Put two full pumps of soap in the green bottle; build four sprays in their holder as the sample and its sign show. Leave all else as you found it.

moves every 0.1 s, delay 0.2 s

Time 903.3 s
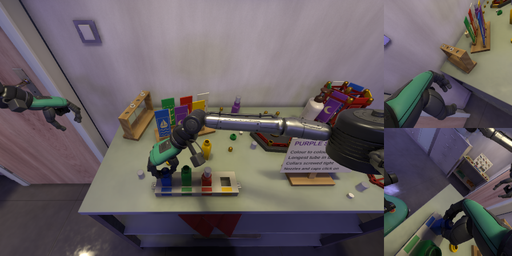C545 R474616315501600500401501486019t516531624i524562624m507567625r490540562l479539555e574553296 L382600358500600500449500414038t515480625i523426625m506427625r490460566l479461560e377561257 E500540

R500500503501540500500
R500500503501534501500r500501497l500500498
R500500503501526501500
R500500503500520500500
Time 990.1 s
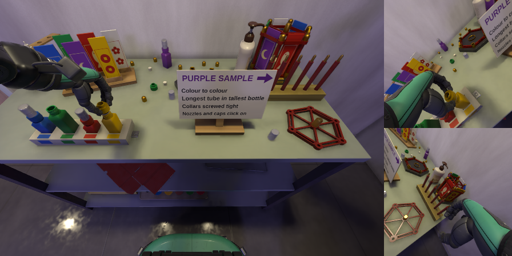C553 R627542341500600500451500587038t515520624i523573625m506573625r490540566l479539560e616538257 L437574324500600500483500401021t515471624i524435625m507434625r490457556l478458551e369537243 E500540

L500506500
L500506500
L500505500
hold
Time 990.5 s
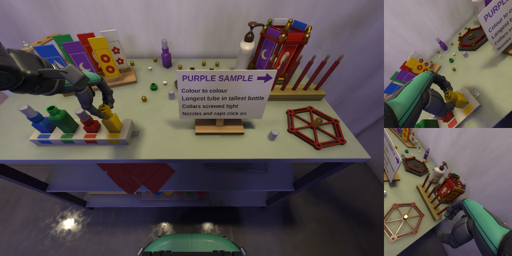C553 R627542341500600500451500587038t515520624i523573625m506573625r490540566l479539560e616538257 L437576324500600500483500401021t515471624i524435625m507434625r490457556l478458551e369537243 E500540

L500500500
hold
hold
hold
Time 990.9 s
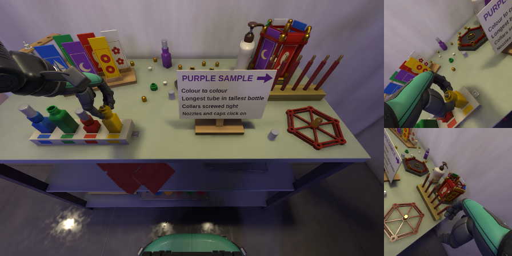C553 R627542341500600500451500587038t515520624i523573625m506573625r490540566l479539560e616538257 L437576325500600500483500401021t516471624i524435625m507435625r490457556l478458551e369537243 E500540

hold
hold
L499500499500514500500
L499500499500530500500i499511497m499512495
L499500500500541500500t503478493i499510497
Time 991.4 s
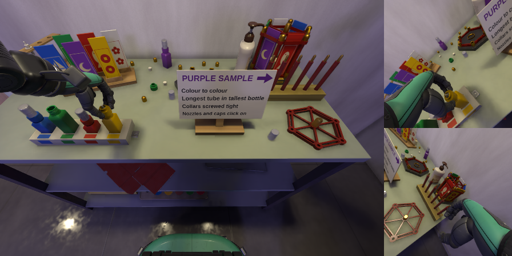C553 R627542341500600500451500587038t515520624i523573625m506573625r490540566l479539560e616538257 L437576324499600500475500403021t516471624i524435625m507435625r490457556l478458551e369537242 E500540

L499500500500547500500
L499500501500551500500t502479493m499511496
L499501501500553500500
L499501501500553500500t500479493
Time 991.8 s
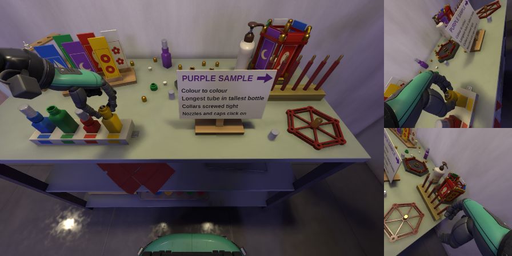C553 R627542341500600500451500587038t515520624i523573625m506573625r490540566l479539560e616538257 L436576325499600500421499439021t517471624i525435625m506435625r490457556l478458551e369538243 E500540

L499501501500554500500
L500501500499554501500e523515545
L500501500499553501500
L500501501500545501500
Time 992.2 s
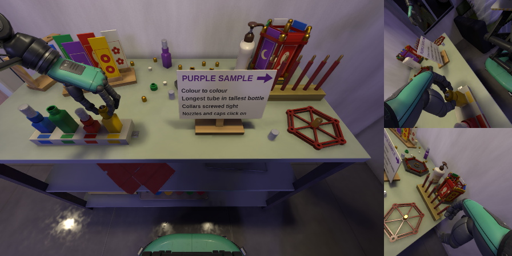C553 R627542341500600500451500587038t515520624i523573625m506573625r490540566l479539560e616538257 L436577325500600500401500513021t517471624i525435625m505435625r490457556l478458551e376545259 E500540

L500501501500534501500
L499500500500519501500
L499500500500507501500
Lt499482495i498509498m500509497
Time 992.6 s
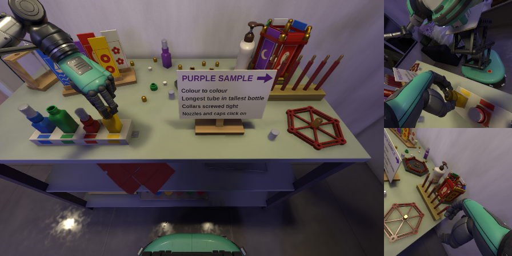C553 R627542341500600500451500587038t515520624i523573625m506573625r490540566l479539560e616538257 L436577325501600500420501560021t517471624i525435625m505435625r490457556l478458551e385547270 E500540

Lt499485495i498508498m501508497
Lt499487496i499507498m500507498
L500501500500499500500t500495499i500503499m500503499
L500501500500497500500t501500500i501500500m499500500
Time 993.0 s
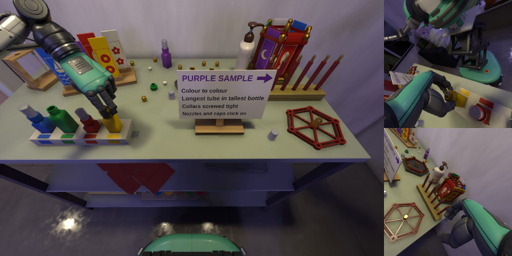C553 R627542341500600500451500587038t515520624i523573625m506573625r490540566l479539560e616538257 L436576325500600500420500560022t516472624i524435625m506435625r490457556l478458551e385547271 E500540

L499500500500496500500t501501500i500499500m500499500
L499500500500495500500t501501500i500498500m500498500
L499501500500486500500t500502500i500497500m500498500
L500500500500473500500t500505500i500495500m500495500r500501501l500500501
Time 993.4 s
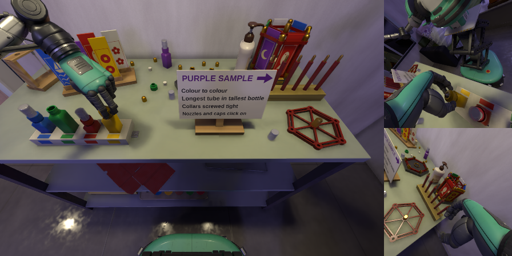C553 R627542341500600500451500587038t515520624i523573625m506573625r490540566l479539560e616538257 L436577325500600500417500556025t517474625i525433625m505433625r490457556l478458551e384547269 E500540

L500499500500462500500t499505500i499495500m500495500r500502504l501502503e478492469
L500499499501454500500i499497500m501497500r500501503l500501503
L499499499501450499500t499501500m501499500r500502506l501502505
L500499499501450499500r500501504l500501503
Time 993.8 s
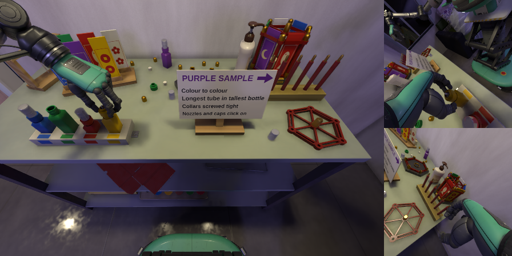C553 R627542341500600500451500587038t515520624i523573625m506573625r490540566l479539560e616538257 L436577325499600500400499507035t516478625i524428625m505428625r490458559l478460553e376544258 E500540

L500499500500450499500t499500500r500500504
L501499500500450499500r500500502l500500502
L501500499501450499500r500501503
L501500499501450499500r500500502
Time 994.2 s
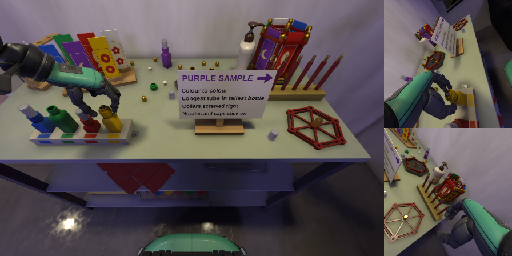C553 R627542341500600500451500587038t515520624i523573625m506573625r490540566l479539560e616538257 L436577325499600499416499445035t516478625i524428625m506428625r490459563l478461556e370540246 E500540

L501499499500449499500r500500502l501500502
L501499500500449499500
L500499501500449500500e509513529
L500499501500450500500
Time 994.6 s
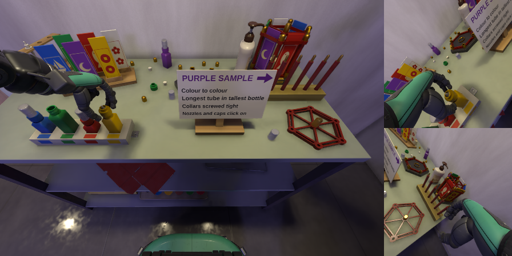C553 R627542341500600500451500587038t515520624i523573625m506573625r490540566l479539560e616538257 L436577325500600499484500401035t515478625i524428625m506428625r490459566l479461559e369538243 E500540

L500499500500458500500
L500500500500467501500
L500500500499481501500
L500501499499493501500
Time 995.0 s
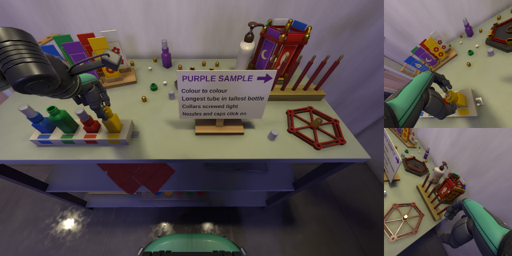C553 R627542341500600500451500587038t515520624i523573625m506573625r490540566l479539560e616538257 L436577325501600501540500408035t515478625i524428625m506428625r490459566l479461559e374543254 E500540

hold
L500500499
Lt500497500i500502500m500502500
L501499501t500494500i500505500m500505500
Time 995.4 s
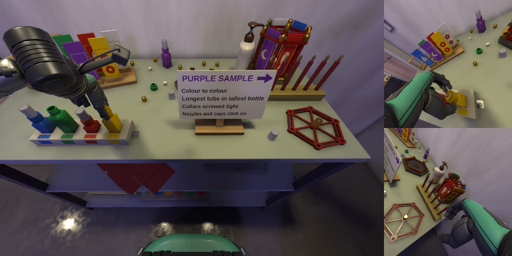C553 R627542341500600500451500587038t515520624i523573625m506573625r490540566l479539560e616538257 L436577325500600500550501413035t515478625i524428625m506428625r490459566l479461559e377545259 E500540

L502499501i500505500m500505500
L502499500499501499500t500495500i500505500m500505500
L501500500500503499500t500495500i500505500m500505500
L500500500500504500500t499500500i500506500m500501500
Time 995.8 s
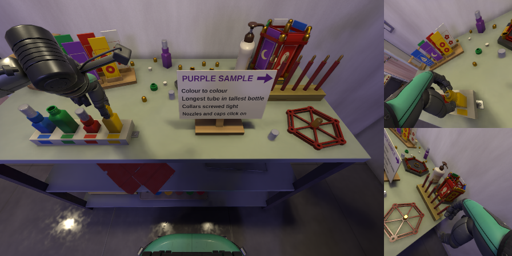C553 R627542341500600500451500587038t515520624i523573625m506573625r490540566l479539560e616538257 L437577325500600500549500413025t515473625i524433626m506433626r490459566l479461559e377546260 E500540

L500500500500505500500t500493498i499503499m500503499
L500500500500515500500t501485495i499505498m500506497r500500497l500500498
L500500499500527500500t502477493i498508497m500509496
L499500498500539500500l501500497
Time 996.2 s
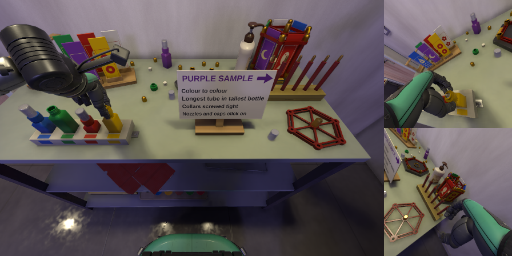C553 R627542341500600500451500587038t515520624i523573625m506573625r490540566l479539560e616538257 L437577325500600500538500408023t515473624i524435625m506435625r490459566l479461559e375544256 E500540

L499499499500547500500i498510497r500500497
L499500499500551500500m499509497l501500498
L500499499501551500500r500500497l500500498
L499499500501551499500
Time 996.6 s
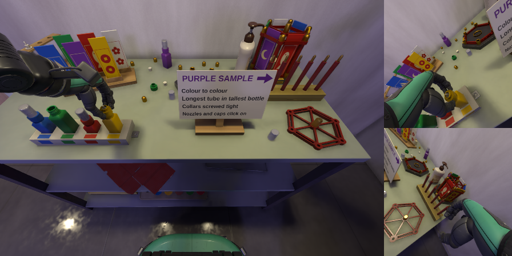C553 R627542341500600500451500587038t515520624i523573625m506573625r490540566l479539560e616538257 L437577325499600499475498403021t516471624i524435625m506435625r490460562l479461556e370538243 E500540

L499499501500552499500r500500497l500500498
L499500500500552499500
L500500500500552500500t501480494i499510497r500499497l500499498e509513528
L500500500500552500500
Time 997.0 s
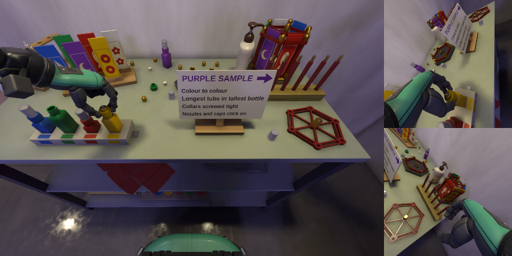C553 R627542341500600500451500587038t515520624i523573625m506573625r490540566l479539560e616538257 L437577325500600499421499439021t516471624i523435625m505435625r491460559l479460554e369538242 E500540

L500500500500552500500
L499500500500551500500r499499499l500499499
L499500500500550501500
L500500500500543501500
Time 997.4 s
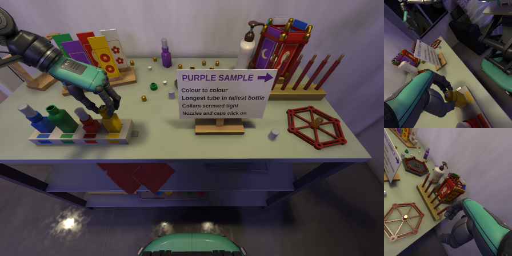C553 R627542341500600500451500587038t515520624i523573625m506573625r490540566l479539560e616538257 L436576324501600500402501520021t516471624i524435625m505435625r490459557l479459552e377545260 E500540

L500500500500533501500t500481494r500499499l500499499
L500500500500519501500
L499500500500507501500
hold
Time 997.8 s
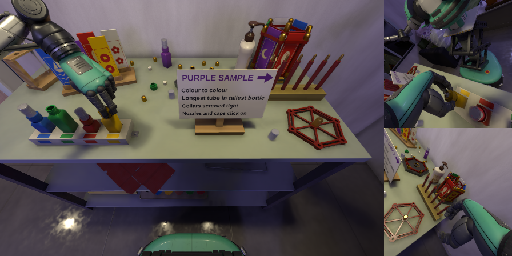C553 R627542341500600500451500587038t515520624i523573625m506573625r490540566l479539560e616538257 L436576324501600499423501564021t515471624i524435625m505435625r490458556l478458551e386548271 E500540

hold
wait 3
L499501499
hold
hold
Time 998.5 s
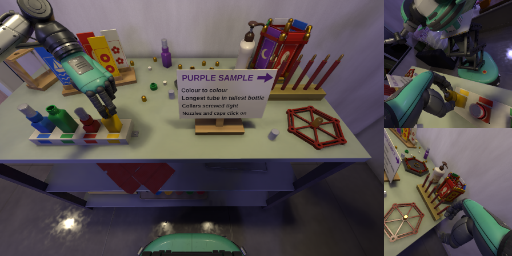C553 R627542341500600500451500587038t515520624i523573625m506573625r490540566l479539560e616538257 L436576325500600499424500564021t514471624i524435625m505435625r490457556l478458551e386548271 E500540

L499500500500499500500t502485496i499508498m501508497
L499500500500497500500t501494499i499503499m500503499
L500500500500496500500t500501500i500499500m500499500
L500500500501494500500t500501500
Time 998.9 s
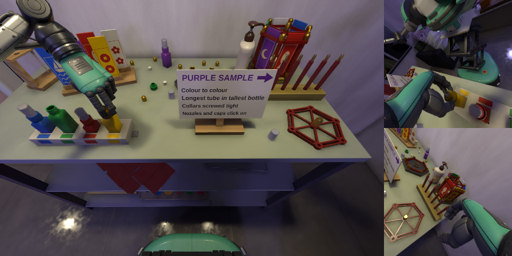C553 R627542341500600500451500587038t515520624i523573625m506573625r490540566l479539560e616538257 L436577324500600499423501564021t514471624i524435625m506435625r490457556l478458551e386548271 E500540

L500500500501484500500t500501500i500498500m500498500e490495488
L499500500500472500500t500502500i500498500m500498500
L499500499500461500500t500505500i500495500m500495500r500500501l500500501
L499500499500453500500t501505500m500495500r500500503l501502503
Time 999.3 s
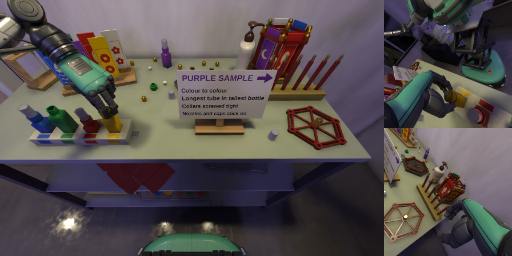C553 R627542341500600500451500587038t515520624i523573625m506573625r490540566l479539560e616538257 L436577325500600500413500549026t514474625i524433625m505433625r490457556l478458551e383547269 E500540

L500499500500449499500m500497500r500501504l501503504
L500498500501448499500m501499500r500502507l500501503
L500499499501449499500l500501502
L501499499501449499500r500500504l500500502
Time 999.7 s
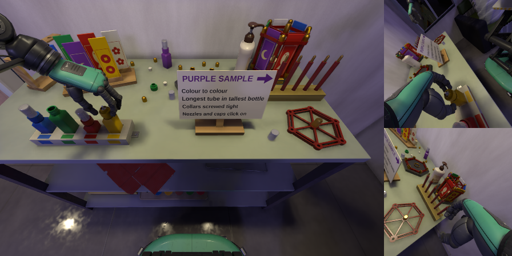C553 R627542341500600500451500587038t515520624i523573625m506573625r490540566l479539560e616538257 L436577325499600499402499482035t515478625i524429625m506428625r490458559l479460554e374544254 E500540

L501499499500450500500r500500502
L501499499500451500500r500500502l500500502
L501499500501450499500
L501500500501449499500l500500502
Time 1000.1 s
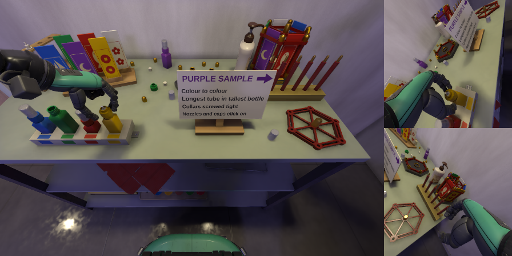C553 R627542341500600500451500587038t515520624i523573625m506573625r490540566l479539560e616538257 L436577324499600499448499415035t515479625i524429625m506428625r490459565l478460557e369536240 E500540

L500500500500448500500e509513529
L500499501500449500500
L500499501500457500500l501500501
L501500500500467500500
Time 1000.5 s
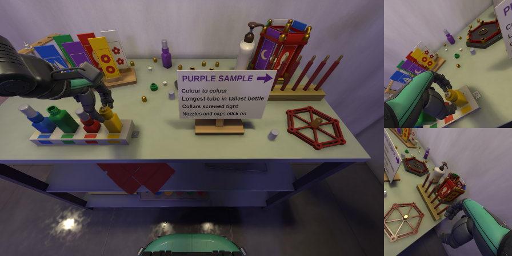C553 R627542341500600500451500587038t515520624i523573625m506573625r490540566l479539560e616538257 L436577324501600500520500402035t515479625i524429625m506428625r490459566l478460559e372541250 E500540

L500500499499480501500
hold
hold
hold
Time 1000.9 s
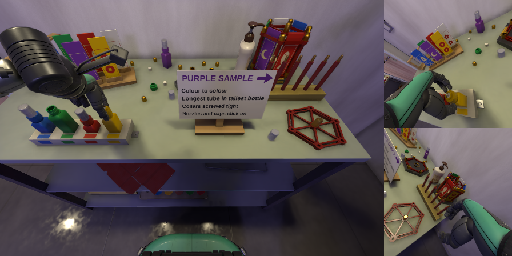C553 R627542341500600500451500587038t515520624i523573625m506573625r490540566l479539560e616538257 L436577324500600500550500413035t515479625i524429625m506428625r490460566l479460559e376545258 E500540

L502499501t500497500i500502500m500503500
L503499502t500494500i500505500m500505500
L502500501500502500500m500505500
L500500500500503500500t500495500i500505500m500505500
L500500500500504500500t500495500i500505500m500505500
